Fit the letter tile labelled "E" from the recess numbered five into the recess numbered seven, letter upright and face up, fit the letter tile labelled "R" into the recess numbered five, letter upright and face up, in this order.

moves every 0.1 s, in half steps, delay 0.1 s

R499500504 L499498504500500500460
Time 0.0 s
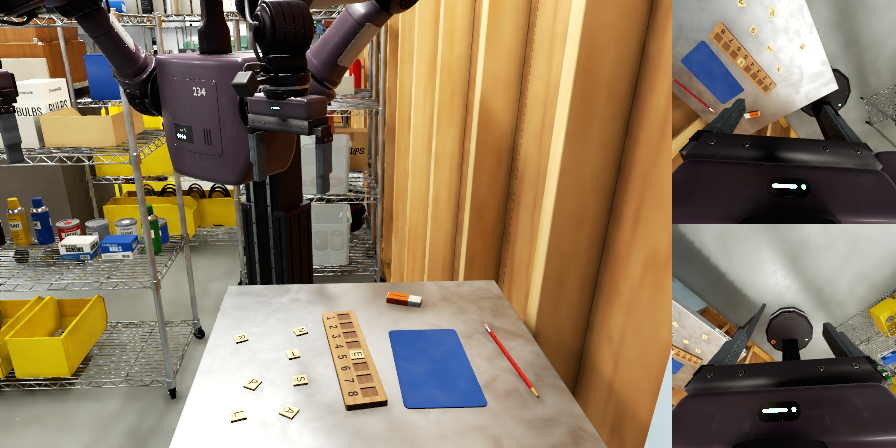C521 R365546438500600500418500557110e368481518 L480555427500600500418500557110e523480490

L507502496500498500460
L520508483500492500460
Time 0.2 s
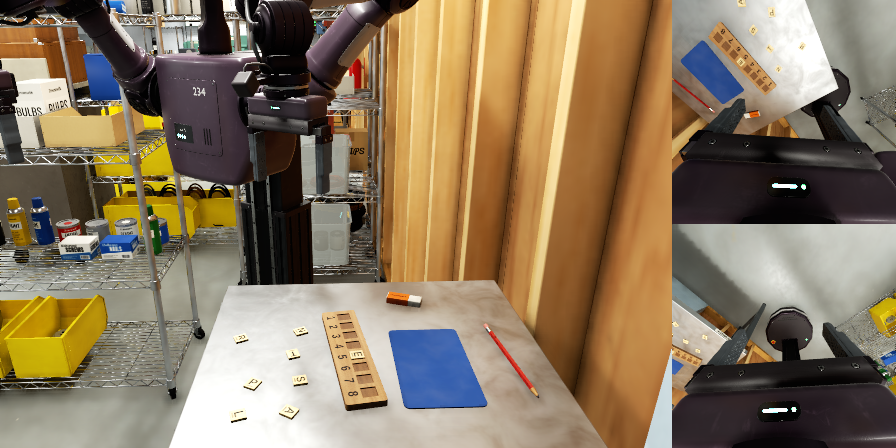C521 R365546438500600500418500557110e368481518 L480555427500600500418500557110e523480490

L534518469500484500500
L547530456500476500460
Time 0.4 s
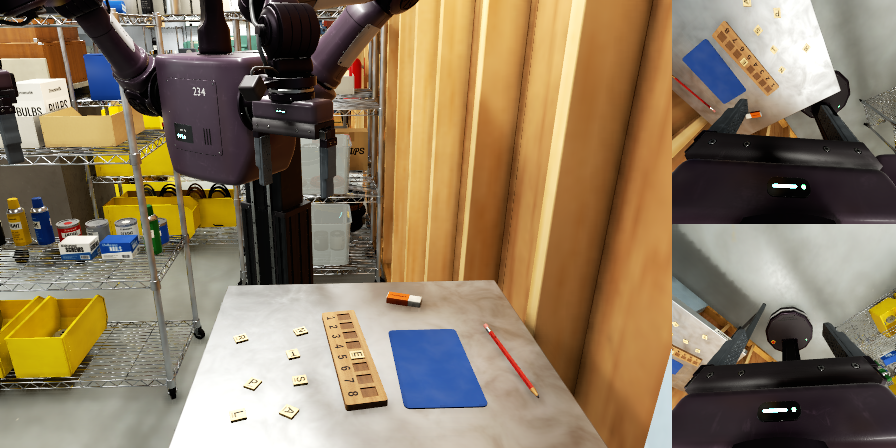C521 R365546439500600500418500557110e368481518 L483557424500600501415500553096e523481489

L554542450498468501460
L554554450498460499460
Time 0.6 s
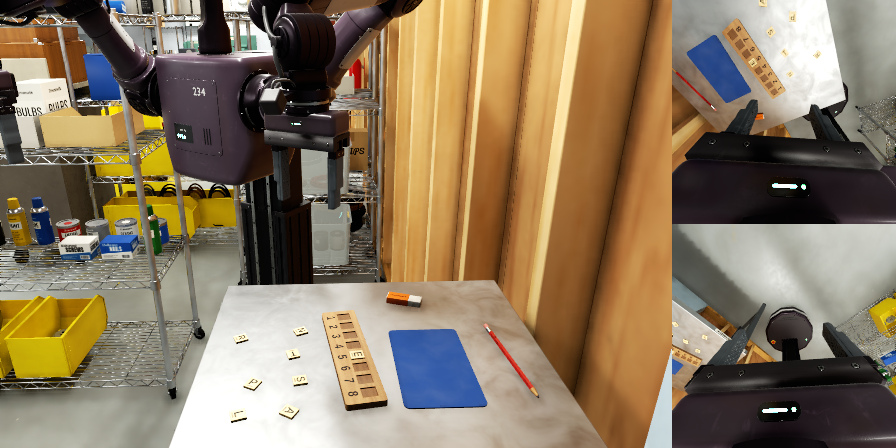C521 R365546438500600500418500557110e368481518 L489561419499600501410499544067e524482487

L551564453499454498470
L544572459499452498500
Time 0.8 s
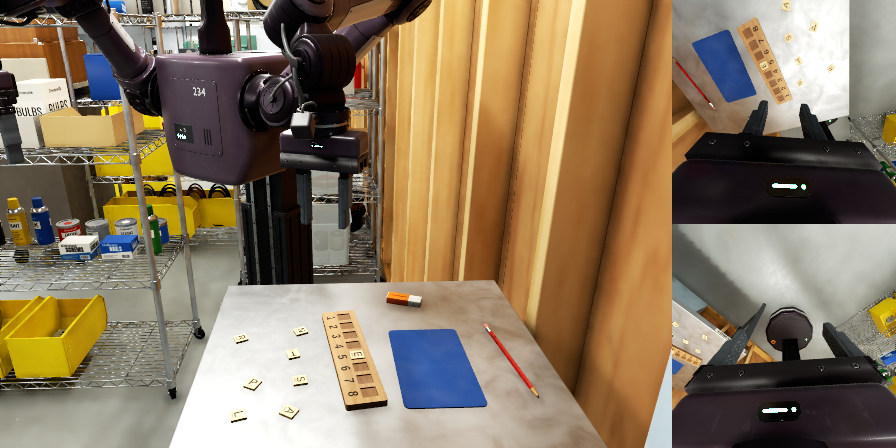C521 R365546438500600500418500557110e368481518 L495567413500600500404500529038e525485482

L536580466498454499500e514540458
R499498504 L529588472498458501500e515544460
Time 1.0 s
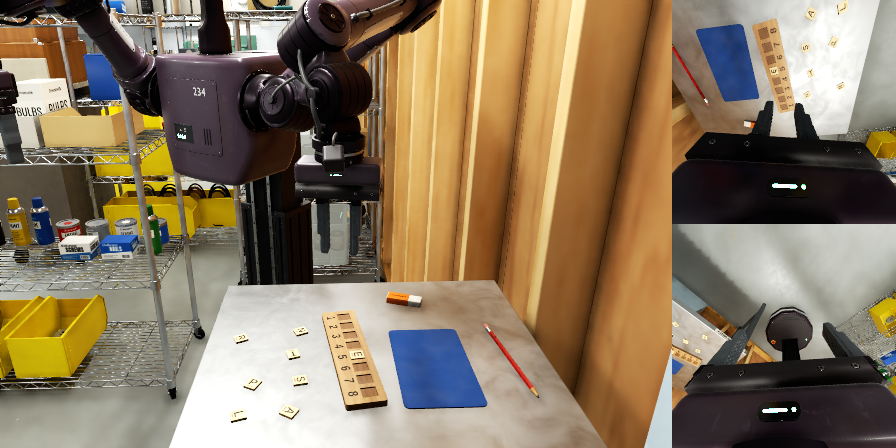C521 R365546438500600500418500557110e368481518 L500578407500600501400500507030e528491476

L523592480498462501500e516550462
L515594487498468499500e514552462
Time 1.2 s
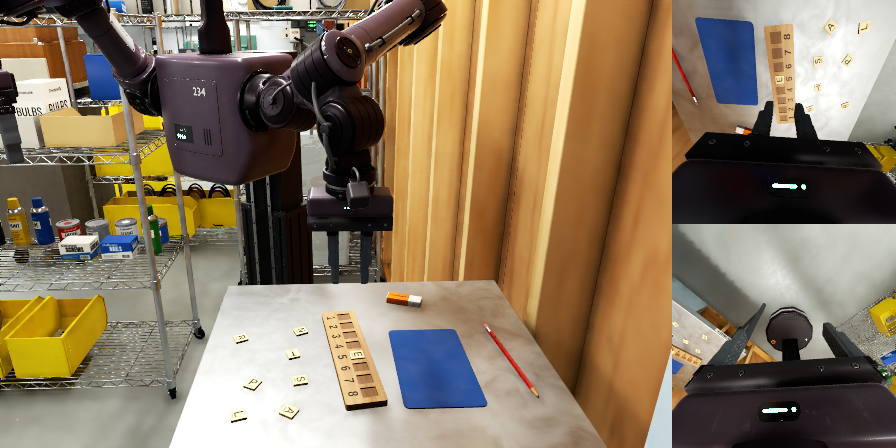C521 R365546438500600500418500557110e368481518 L503589404500600501400500492030e529496472

L508584493498478499500e511546467
L504568499
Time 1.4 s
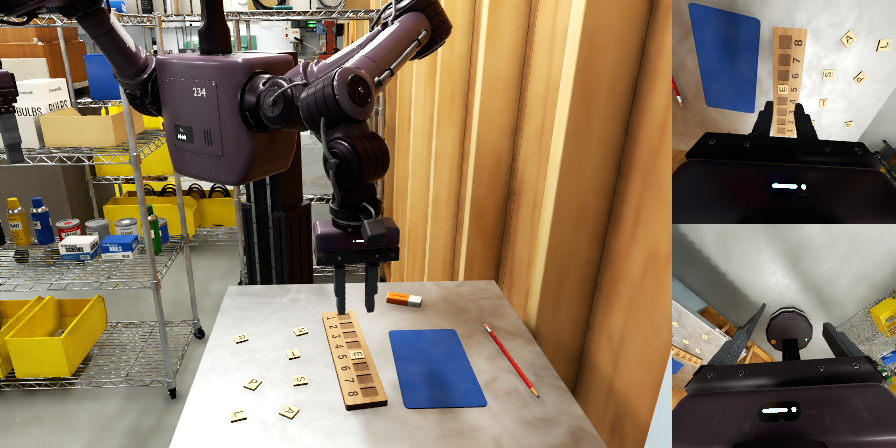C521 R365546438500600500418500557110e368481518 L504597403500600500401500484030e530499470

L501548502
L501530502
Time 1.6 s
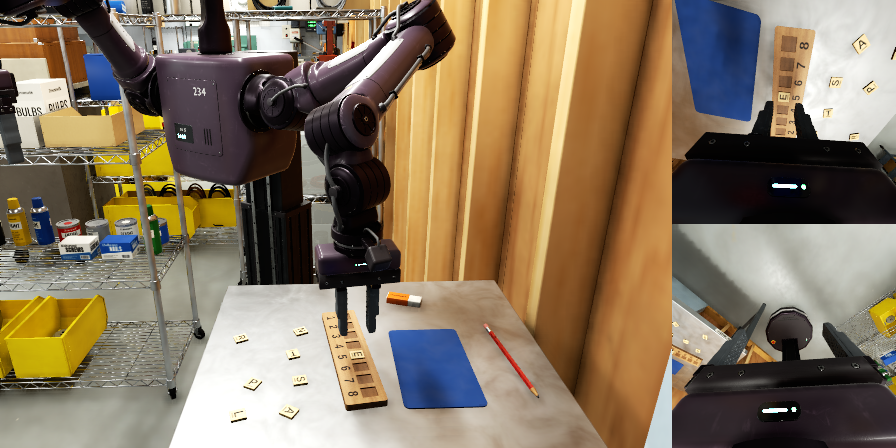C521 R365546438500600500418500557110e368480518 L505604403500600500402500482030e531503467

L501516502
L499506504
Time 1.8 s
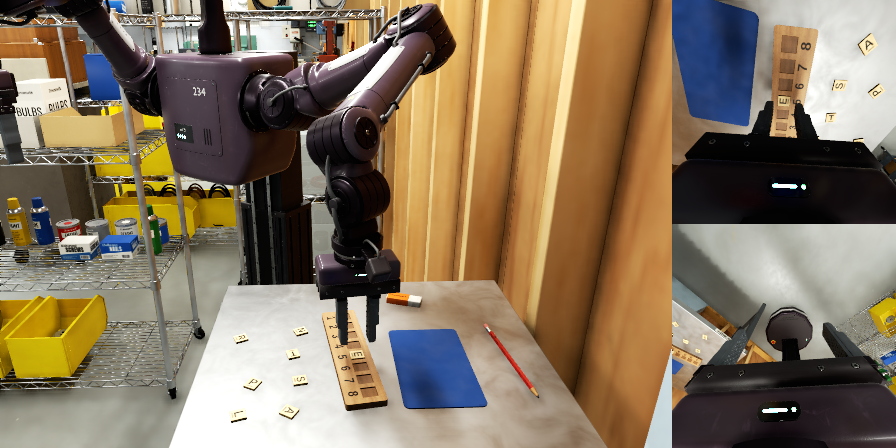C521 R365546438500600500418500557110e368480518 L505607403500600500402500482030e531505466

L499502504
hold
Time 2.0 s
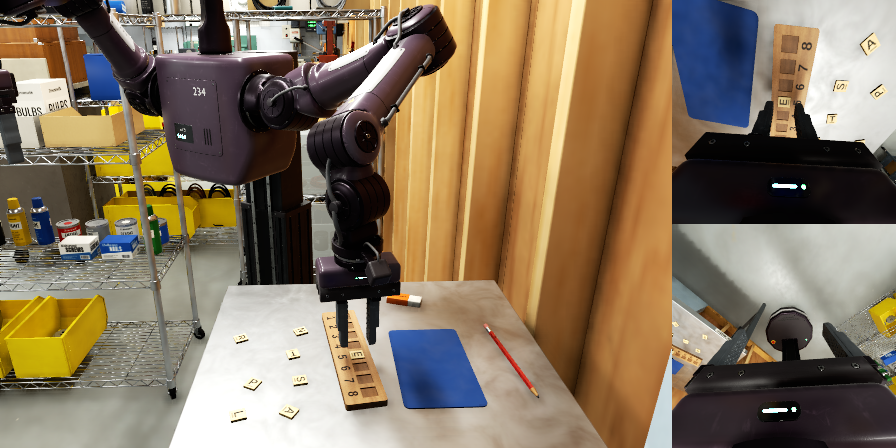C521 R365546438500600500418500557110e368480518 L505607403500600500402500482030e532505466

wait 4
L500496506
hold
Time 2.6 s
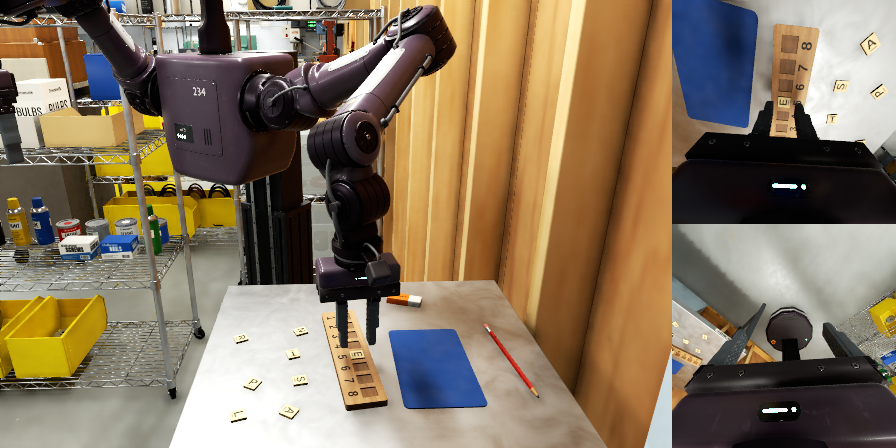C521 R365546438500600500418500557110e368481518 L505608403500600500402500482030e532506466

L499496504
hold
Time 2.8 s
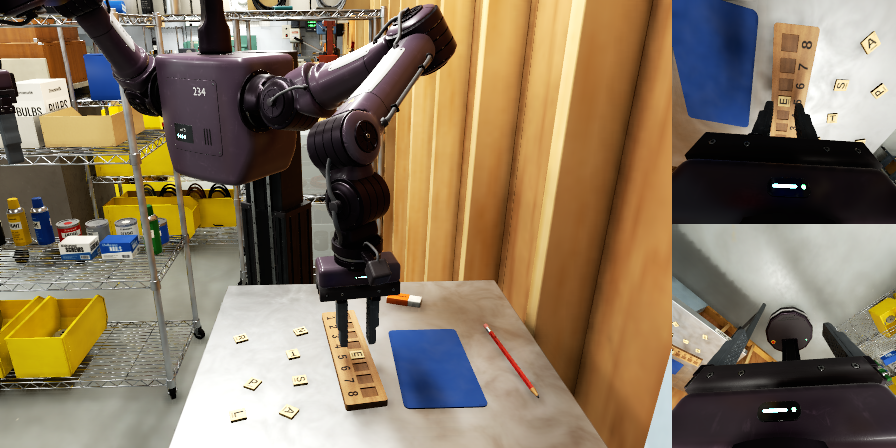C521 R365546438500600500418500557110e368481518 L505607403500600500402500483030e532505466

hold
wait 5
L499506504
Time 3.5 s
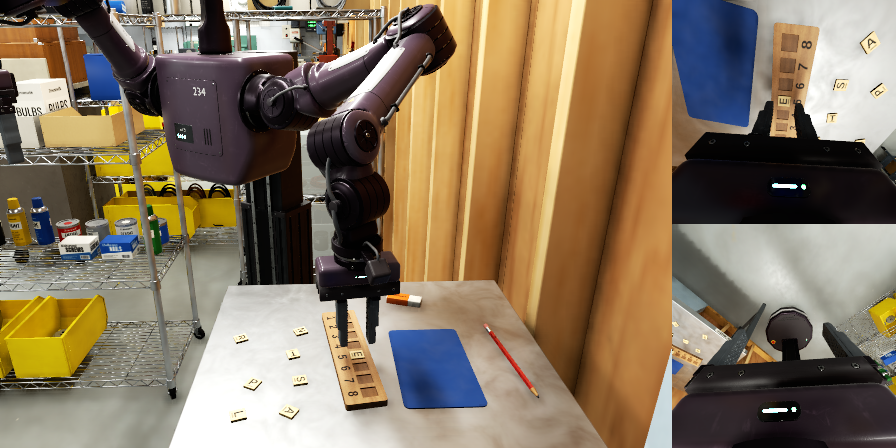C521 R365546438500600500418500557110e368481518 L505607403500600500402500482030e532505466

L499516502
L501520502
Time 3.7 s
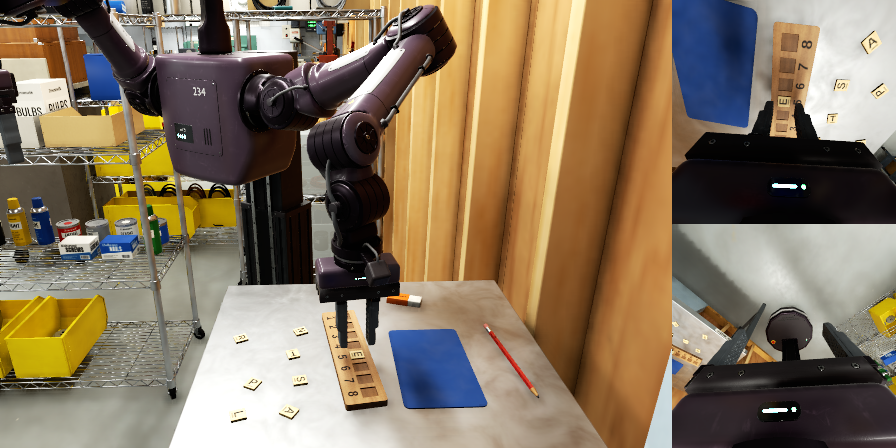C521 R365546438500600500418500557110e368481518 L504609403500600500402500482030e532506466

L501518502
L499514504
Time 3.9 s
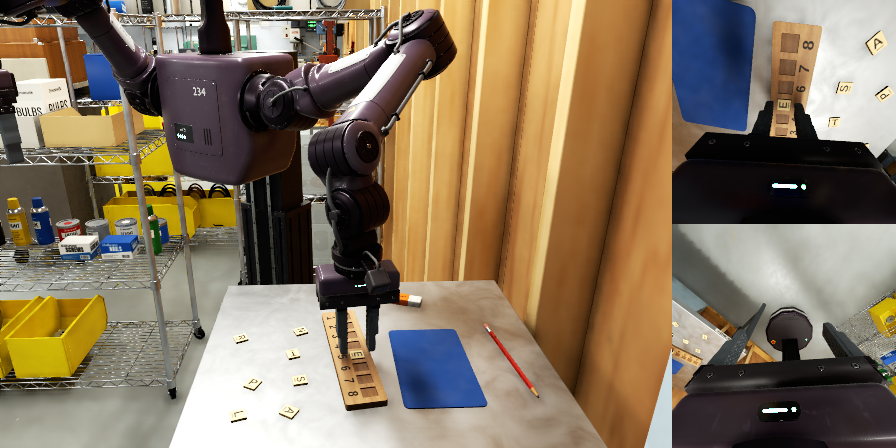C521 R365546438500600500418500557110e368481518 L505611403500600500402500482030e532507465

L499508504
L499504504
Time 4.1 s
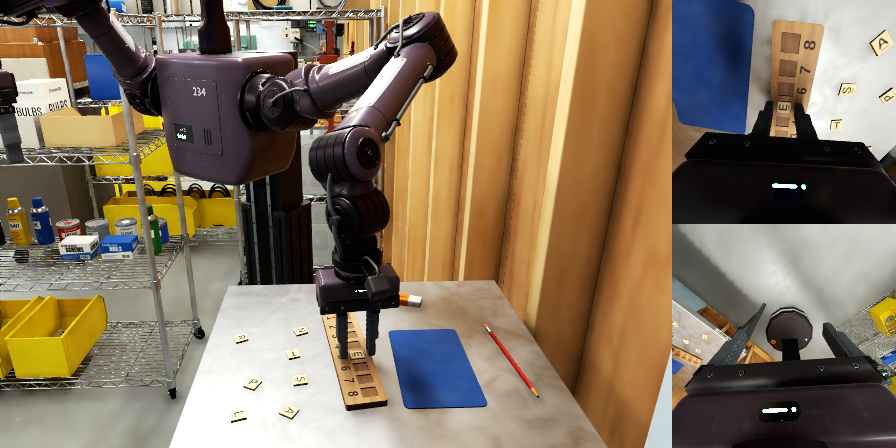C521 R365546438500600500418500557110e368481518 L505613403500600500402500482030e532508465

hold
hold
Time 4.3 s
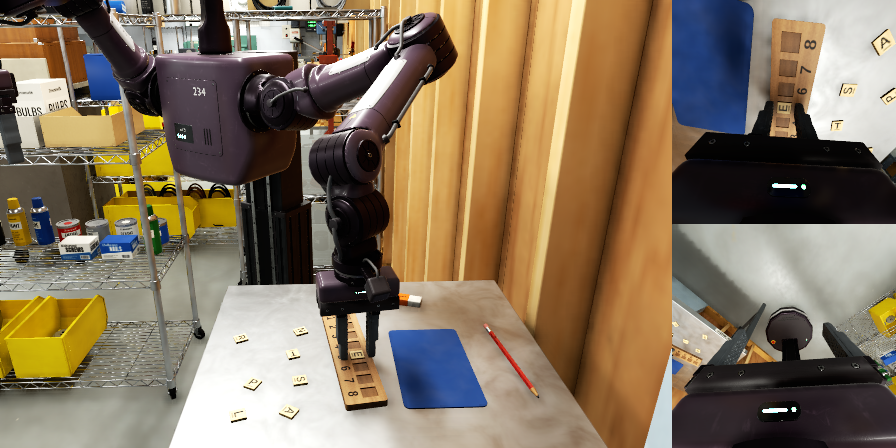C521 R365546438500600500418500557110e368481518 L504613403500600500402500482030e532508464

L499500502500500500487
hold
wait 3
